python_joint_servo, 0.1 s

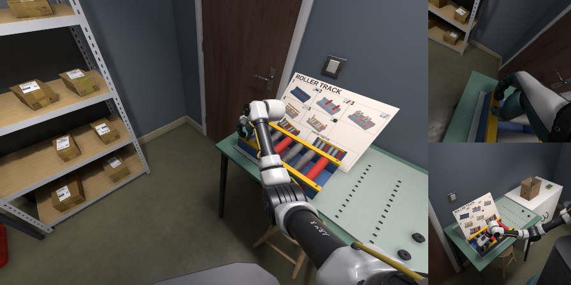R joints 41 10 72 20 -78 -17, 636 -276 97, 0 0 -100, 96 26 0, 38, tips 15 23 125, 25 73 126, 8 78 127, -10 41 66, -22 39 59. Torso joints 448. Base. Camera 72 -16 654, 69 -15 -71, -20 -98 0
arm.servo_j([0.714, 0.170, 1.255, 0.341, -1.354, -0.305])
arm.gripper.move(0.038)
arm.move_thumb(0.015, 0.023, 0.125)
arm.move_index(0.025, 0.073, 0.126)
arm.move_middle(0.008, 0.078, 0.127)
arm.move_ring(-0.010, 0.041, 0.066)
arm.move_little(-0.022, 0.039, 0.059)
torso.move(0.448)
base.move(0.000, 0.000, 0.000)

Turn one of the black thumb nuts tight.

arm.servo_j([0.800, 0.201, 1.096, 0.362, -1.293, -0.350])
arm.gripper.move(0.033)
arm.move_index(0.024, 0.071, 0.125)
arm.move_middle(0.006, 0.069, 0.125)
arm.move_ring(-0.010, 0.040, 0.066)
arm.move_little(-0.021, 0.039, 0.059)
base.move(0.000, 0.000, -0.002)
